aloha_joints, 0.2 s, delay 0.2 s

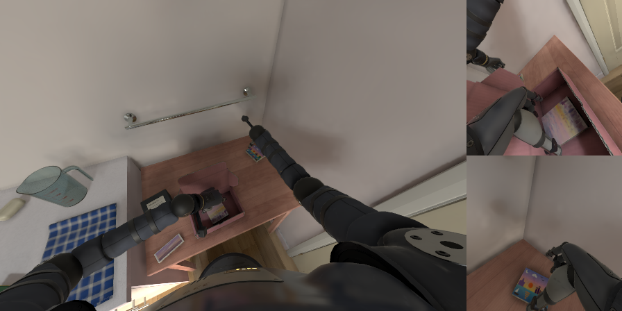R joints 38 11 -28 58 -10 -68 91, 702 -257 113, 27 15 -95, 48 -88 0, 70, tips 15 -12 123, 15 104 124, 7 44 74, -10 40 66, -22 39 60. L joints 25 34 -69 108 27 -49 -2, 390 24 74, 16 6 -98, -37 93 -1, 66, tips 15 8 124, 15 -103 125, 6 -43 74, -10 -40 66, -22 -39 59. Torso joints 858. Base. Head -10 52. Camera 124 -13 763, 61 -11 -79, -17 -98 0
[0.437, 0.588, -1.202, 1.892, 0.464, -0.850, -0.041, 0.69, 0.015, 0.008, 0.124, 0.015, -0.103, 0.125, 0.006, -0.043, 0.074, -0.010, -0.040, 0.066, -0.022, -0.039, 0.059, 0.671, 0.200, -0.491, 1.007, -0.172, -1.180, 1.591, 0.73, 0.015, -0.012, 0.123, 0.015, 0.104, 0.124, 0.007, 0.044, 0.074, -0.010, 0.040, 0.066, -0.022, 0.039, 0.060, 0.858, 0.000, 0.000, 0.000, -0.176, 0.907]

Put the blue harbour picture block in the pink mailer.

[0.333, 0.710, -1.134, 2.156, 0.337, -0.991, 0.126, 0.69, 0.016, 0.009, 0.124, 0.015, -0.103, 0.124, 0.006, -0.044, 0.074, -0.010, -0.041, 0.065, -0.021, -0.039, 0.059, 0.668, 0.201, -0.491, 1.014, -0.172, -1.184, 1.591, 0.73, 0.015, -0.011, 0.123, 0.015, 0.105, 0.124, 0.007, 0.044, 0.074, -0.010, 0.040, 0.066, -0.022, 0.040, 0.060, 0.858, 0.000, 0.000, 0.000, -0.176, 0.907]
